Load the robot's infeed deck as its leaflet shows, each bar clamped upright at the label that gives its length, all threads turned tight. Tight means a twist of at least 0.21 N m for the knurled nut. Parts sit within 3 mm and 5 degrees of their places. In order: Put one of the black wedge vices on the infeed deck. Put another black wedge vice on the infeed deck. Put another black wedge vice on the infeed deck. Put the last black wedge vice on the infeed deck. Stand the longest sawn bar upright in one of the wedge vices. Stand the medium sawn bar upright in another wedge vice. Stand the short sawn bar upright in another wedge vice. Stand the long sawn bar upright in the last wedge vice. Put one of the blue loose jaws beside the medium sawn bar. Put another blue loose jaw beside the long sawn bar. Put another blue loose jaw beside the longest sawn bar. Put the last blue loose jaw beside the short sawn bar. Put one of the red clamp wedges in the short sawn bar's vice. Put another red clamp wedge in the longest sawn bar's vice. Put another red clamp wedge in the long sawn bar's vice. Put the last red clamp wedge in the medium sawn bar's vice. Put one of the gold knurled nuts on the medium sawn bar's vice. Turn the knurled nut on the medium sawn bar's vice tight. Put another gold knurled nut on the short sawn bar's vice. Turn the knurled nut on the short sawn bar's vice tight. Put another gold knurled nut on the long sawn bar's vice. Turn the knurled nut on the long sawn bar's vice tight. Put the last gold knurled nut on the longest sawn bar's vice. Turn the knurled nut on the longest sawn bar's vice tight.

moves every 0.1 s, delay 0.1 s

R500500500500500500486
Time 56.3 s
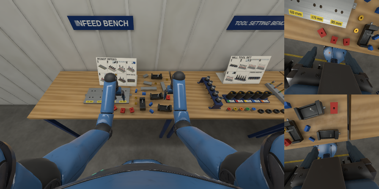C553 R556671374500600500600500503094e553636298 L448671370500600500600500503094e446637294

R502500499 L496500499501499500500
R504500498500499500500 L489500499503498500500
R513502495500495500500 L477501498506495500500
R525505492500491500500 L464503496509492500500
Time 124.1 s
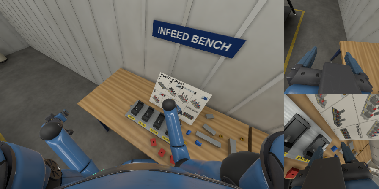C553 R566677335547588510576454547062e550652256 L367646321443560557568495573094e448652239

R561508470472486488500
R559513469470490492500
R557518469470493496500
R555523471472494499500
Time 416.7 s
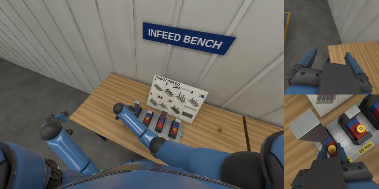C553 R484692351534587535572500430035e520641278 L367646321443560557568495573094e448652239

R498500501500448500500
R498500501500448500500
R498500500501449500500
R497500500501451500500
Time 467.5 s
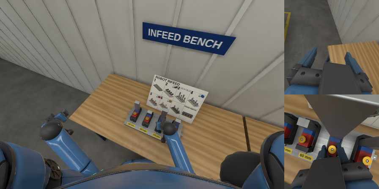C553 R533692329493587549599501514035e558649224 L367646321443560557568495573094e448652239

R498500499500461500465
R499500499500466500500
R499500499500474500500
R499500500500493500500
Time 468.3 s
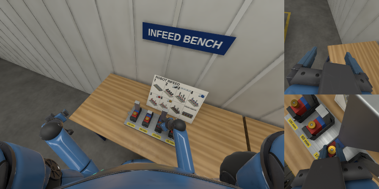C553 R532692329473587542584500553027e553650225 L367646321443560557568495573094e448652239

R502500500500539500500
R502500499499539500500
R502500499499541501500
R501500499500543501500
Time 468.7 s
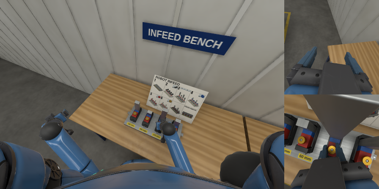C553 R533692329502587549600500497027e559649225 L367646321443560557568495573094e448652239

R501500498500545500500
R501500498500547500500
R501500498500548500500
R500500498500548500510
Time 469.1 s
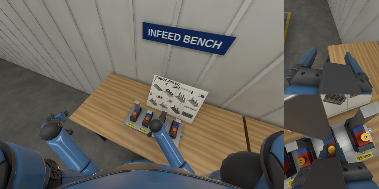C553 R534692329533587537576499435027e556652239 L367646321443560557568495573094e448652239

R499500498500540500508
R499500498500529501500
R498499499501509501500
R498499501501488500500
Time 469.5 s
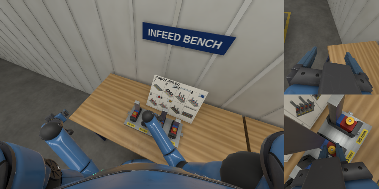C553 R535692328548587513527499404034e548652253 L367646321443560557568495573094e448652239

R499500501500470500500
R500500501500458501500
R500500501500453501500
R499500501500452500500
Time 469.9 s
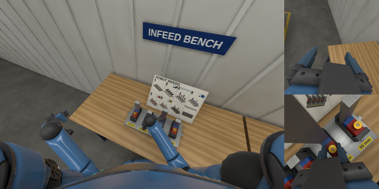C553 R534692328539587530561500421035e554652244 L367646321443560557568495573094e449652239

R498500501501453500500
R497499501501455500500
R497499501500458500500
R498500500500460500500
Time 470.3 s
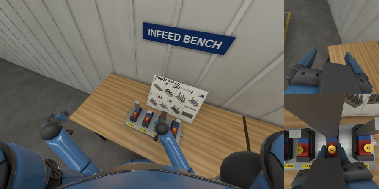C553 R533692329510587548598500480035e560650228 L367646321443560557568495573094e448652239

R499500500501461500500
R498500500501461500500
R498500499500460500465
R498500499500464500500
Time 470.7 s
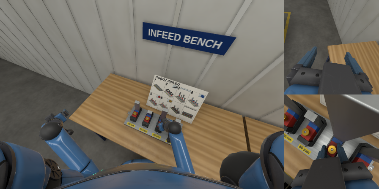C553 R532692329480587546592501538035e555649224 L367646321443560557568495573094e448652239

R499500500500471500500
R500500500500489500500
R500500500500510500500
R501500501500526499500
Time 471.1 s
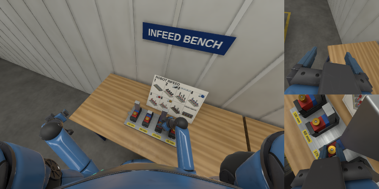C553 R532692328464587535571501571027e551650229 L367646321443560557568495573094e448652239

R502500501500536499500
R502500500500539500500
R502500500500539500500
R502500499500539500500
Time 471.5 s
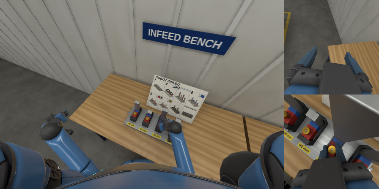C553 R533692329485587548596500529027e556649223 L367646321443560557568495573094e448652239

R501500499500540501500
R501500499500542501500
R501500499500545501500
R501500499500547500500
